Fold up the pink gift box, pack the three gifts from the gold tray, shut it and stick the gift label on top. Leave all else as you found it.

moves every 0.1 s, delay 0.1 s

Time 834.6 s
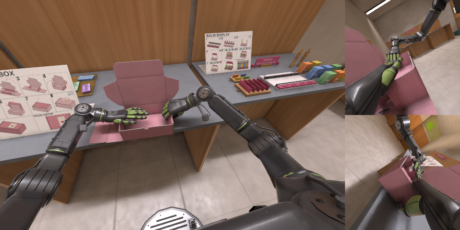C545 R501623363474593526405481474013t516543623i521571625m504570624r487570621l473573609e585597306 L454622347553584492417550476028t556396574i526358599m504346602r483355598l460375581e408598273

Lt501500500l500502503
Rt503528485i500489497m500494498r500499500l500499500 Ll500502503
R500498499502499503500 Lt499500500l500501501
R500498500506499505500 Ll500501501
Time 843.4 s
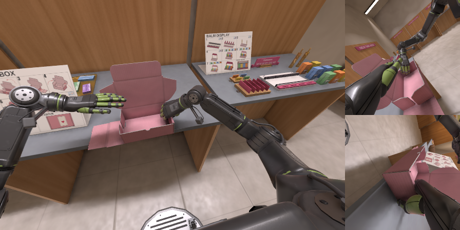C545 R500623366493585552406512468003t521549622i520568624m504567624r487565621l472567609e584594310 L436592337542590513414544472028t556396574i527359600m504346602r483355598l460377585e389590259

hold
Lt501501500
Lt515513508i499505505m500505505r500501501
Lt522540526i497515514m500516514r501508507l501502503
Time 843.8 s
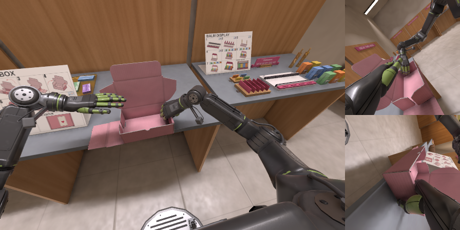C545 R500623366493585552406512468003t521549622i520568624m504567624r487565621l472567609e583594309 L436592336542590513414544472031t564402578i526363604m504349605r483356599l460377585e389590259

Lt507570542i495524519m500531520r502514513l504504506
Lt468588543i496524515m500534516r504528519l508511511
Lt445577526m500526510r504529516l510516514
Lt454548508i499510505m500514504
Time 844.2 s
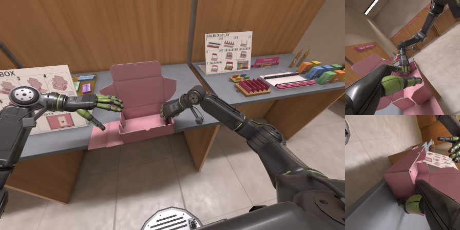C545 R500623366493585552406512469003t521549622i520568624m504567624r487565621l472567609e583594309 L436592336542590513414544472085t545487625i521391623m504384624r487383618l468389598e389590258

Lt473519499m500509501r501510504l504506504
Lt489511497m500506500
R502504500 L496500497t493493499i500509501m500513500r500511501l501507504
R502508500 L483503490500499500500t496487500i500516501m500513500r500513500l501510505
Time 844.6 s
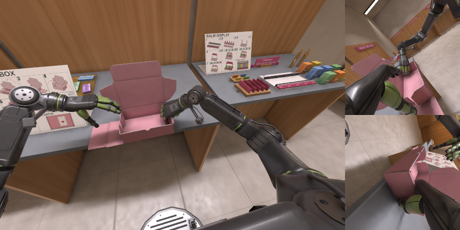C545 R500623366493585552406512468003t521549622i520568624m504567624r487565621l472567609e583594309 L435592336542590513414544472096t517508624i521396625m504395625r488395622l472399604e388590258

R502510500 L470507483500498500500i500515501m500512500r500511500l500510505e486498477
Rt499527484i500486496m501493498l500499500 L461511478500497500500t499488500i500513500m500512500r500511500l500511503
L457517478t500495500i500511500m500512500r500512500l500511502
L459525481500499499500t500494500i500505500m500512500r500511500l500506500
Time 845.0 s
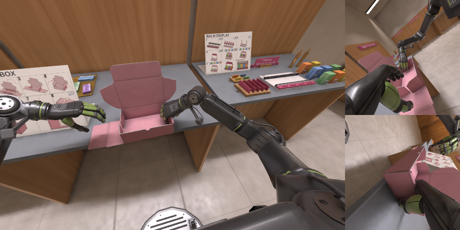C545 R500623367493585552406511469003t521549622i520567624m504566624r487565621l472566609e583594310 L419597328541590515415544470062t515491624i521416625m504412625r488411622l472414609e382589247

L464530485501499498500t500495500i500504500m500505500r500504500l500503500
L470534488501500498500m500503500r500504500
L478536492501500498500t500496500i500504500
L491537497501500498500t500499500i500501500
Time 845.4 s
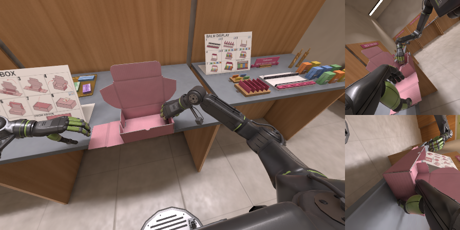C545 R500623367493585552406511469003t521549622i520567624m504566624r487565621l472566609e583594310 L405614323545588517418548470051t515486624i521420625m504419625r488419622l472417609e382593240

L502534500500500498500m500501500
L511527503500500499500
L517517505
L522506506500500500500e503505500
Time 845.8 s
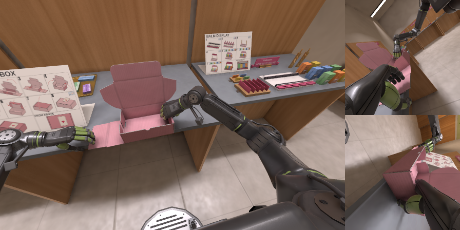C545 R500623367493585552406511469003t521549622i520567624m504566624r487565621l472566609e583594310 L411624324547587517419550470051t515486624i521420625m504420625r488419622l472417609e386598240

L523495506
L519484506499500502500
L515474507499500504500
L512464508498500506500
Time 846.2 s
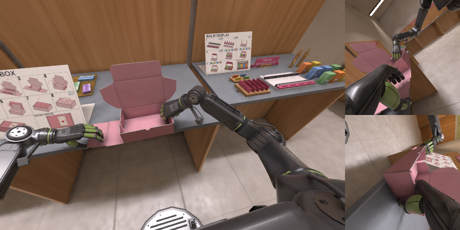C545 R500623367493585552406511469003t521549622i520567624m504566624r487565621l472566609e583594310 L417618327544588516417547470053t515488624i521420625m504420625r488419622l472417609e385597242

L513459509497500507500
L518458511497500508500
L523462513497500508500t499497500
L528466514497500507500
